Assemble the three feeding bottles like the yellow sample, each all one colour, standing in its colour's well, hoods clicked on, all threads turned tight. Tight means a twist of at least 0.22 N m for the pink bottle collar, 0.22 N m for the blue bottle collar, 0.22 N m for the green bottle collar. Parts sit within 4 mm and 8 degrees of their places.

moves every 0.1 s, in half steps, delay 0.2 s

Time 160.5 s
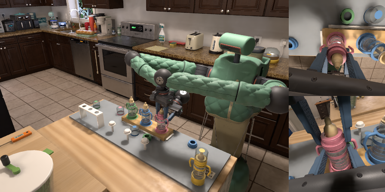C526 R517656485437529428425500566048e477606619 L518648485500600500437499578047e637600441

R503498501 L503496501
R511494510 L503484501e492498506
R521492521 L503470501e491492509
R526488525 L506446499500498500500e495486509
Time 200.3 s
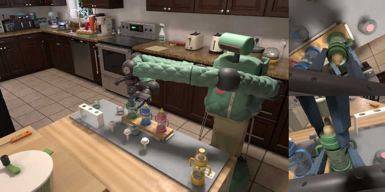C526 R475656520438530427424500565048e483626682 L476647520500600500496500600047e598594480

L503496501500500500500
hold
hold
L503498501499500503513
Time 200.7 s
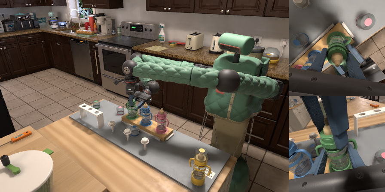C526 R475656520438530427424500565048e483626682 L476647520500600501507499600047e597595479

hold
hold
L503496501
L503496501500474500500
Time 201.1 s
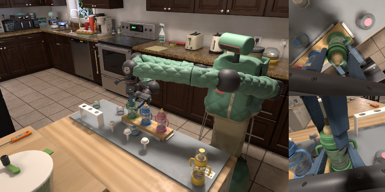C526 R476656520438529427423500564048e483626682 L476648520500600500507500600059e598595479

L503496501502430499500e488494521
L503496501502400499500
L504494500500390500500
L504496500500388500500e490486525
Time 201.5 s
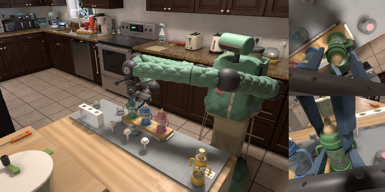C526 R476656520439530427423500564048e483626682 L476648520500600501484499599060e598593480

L503496501500390500500
L503494501500392500500
L503496501500390500500e489488528
L504496498500388500500
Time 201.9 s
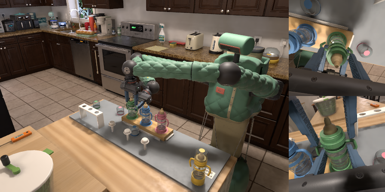C526 R476656520439530427423500564048e483626682 L476647520500600500417500556060e599587483

L504496500500390500500e491484531
L503496501501388502500
L503496501501390502500e488484535
L503496501500390500500
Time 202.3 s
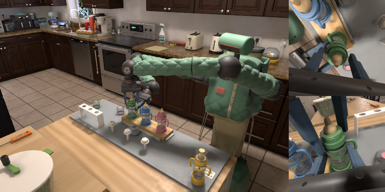C526 R476656520439530427423500564048e483626682 L476647520500600500403500477060e600580488

L504496500500388500500
L504496500500390500500e488486539
L504494498500388500500
L503494501500390500500
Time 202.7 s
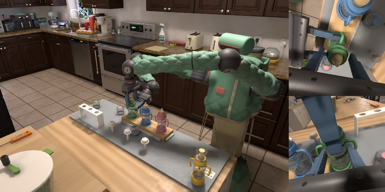C526 R476656520439530427423500564048e483626682 L476648521500600500450500413060e600573494

L503496501500388500500e484490545
L503496501500392500500
L504496500500398500500e484502532
L504496500500402500500e484512517
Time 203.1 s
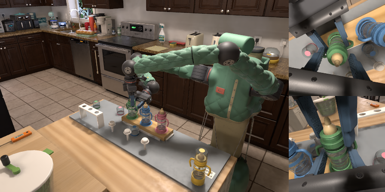C526 R476656520439530427423500564048e483626682 L476647520500600500531500405060e601567502

L504498498500406500500e483522502
L502496499500402500500e483520506
L504496498500404500500e482522504
L503496501500404500500e484524499
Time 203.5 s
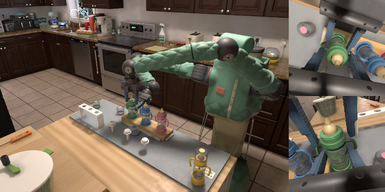C526 R476656520439530427423500564048e483626682 L476647521500600500587500450060e601564506

L504496503500404500500e483522502
L504496500500404500500e482520504
L504496500500408500500e483524497
L504498498500420500500e482536482
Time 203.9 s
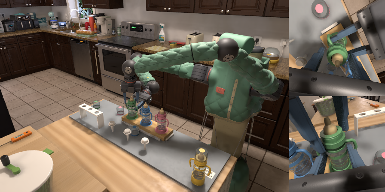C526 R476656520439530427423500564048e483626682 L476647521500600500598500519060e601564506

L504498498500438500500e482542476
L502498499501468502500
L503496501
L504496503500500500500
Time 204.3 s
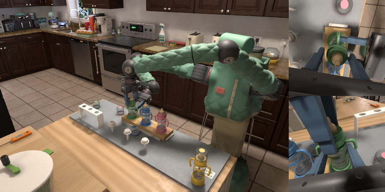C526 R476656520439530427423500564048e483626682 L476647520500600500571500570060e601566502

L504496503500500500482
hold
hold
hold
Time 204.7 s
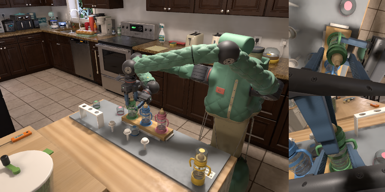C526 R476656520439530427423500564048e483626682 L476647521499600500568500573054e601567502

L504496500500518500500
L504496500500560500500
L504498500500594500500
L504498498500608500500
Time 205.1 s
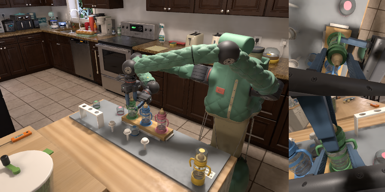C526 R476656520438529427423500564048e483626682 L476647520499600500572500570048e601567501

L502498499500612500500
L503496501500610500500
L503496501501610502500
L503496501501612502500
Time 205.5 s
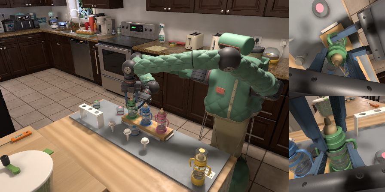C526 R475656520438530427424500564048e483626682 L476647520500600500600500502048e600574493

L502496499499612503500e480546485
L503498501499610503500
L503496501500610500500
L503498501500610500500
